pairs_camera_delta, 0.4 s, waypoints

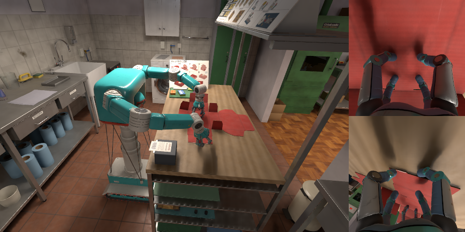R 182 145 1035, 34 55 76, -70 -39 60, 60, tips 0 -37 123, 36 0 123, 0 37 123, -37 0 123. L 184 -9 1317, -1 85 52, -76 33 -56, 60, tips 0 36 122, 36 0 122, 0 -37 122, -37 0 122. Base. Camera 688, 3 -85 -52

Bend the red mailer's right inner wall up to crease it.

R: position x=+1 y=+2 z=+5 rotation rx=-0.1 ry=+0.0 rz=+0.2 grip=-1 index index_x=+0 index_y=+0 index_z=+0 middle middle_x=+0 middle_y=+0 middle_z=+0 ring ring_x=+0 ring_y=+0 ring_z=+0 | L: position x=+0 y=+10 z=+7 rotation rx=+0.1 ry=+0.0 rz=+0.2 grip=+1 thumb thumb_x=+0 thumb_y=+1 thumb_z=+1 index index_x=+2 index_y=+0 index_z=+1 middle middle_x=+0 middle_y=+0 middle_z=+1 ring ring_x=+0 ring_y=+0 ring_z=+2 | base forward=+0 left=+0 turn_left=+0.0
